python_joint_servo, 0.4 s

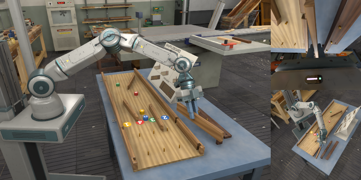R joints -26 61 -49 66 25 52 47, 758 -57 944, 22 -37 -90, 85 52 0, 14. Torso joints 519. Base. Camera 588 -822 1419, -10 90 -42, 100 9 -3
arm.servo_j([-0.451, 1.057, -0.858, 1.159, 0.429, 0.904, 0.816])
arm.gripper.move(0.014)
torso.move(0.519)
base.move(0.000, 0.000, 0.000)

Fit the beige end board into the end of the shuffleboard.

arm.servo_j([-0.170, 0.712, -0.504, 1.580, 0.421, 0.504, -0.040])
arm.gripper.move(0.000)
